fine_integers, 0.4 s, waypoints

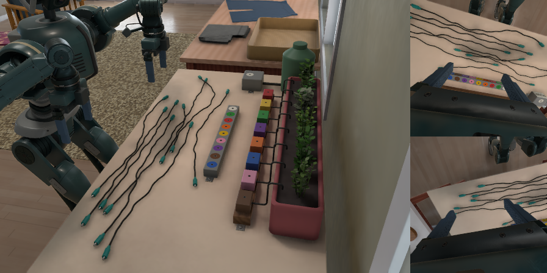R 297 -379 253, 0 0 -100, 0 100 0, 110. L 414 -49 283, 0 0 -100, 0 100 0, 110. Base. Camera 846 -1152 780, -21 81 -54, 97 23 -3
29702,-37879,25279,-3,-31416,4,11000,41389,-4869,28275,-20,31415,0,11000,0,0,0

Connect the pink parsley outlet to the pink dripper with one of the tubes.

38219,-31582,18648,-5620,-29448,-2285,11000,41394,-4872,27588,-22,31411,-9,11000,-9,5,0
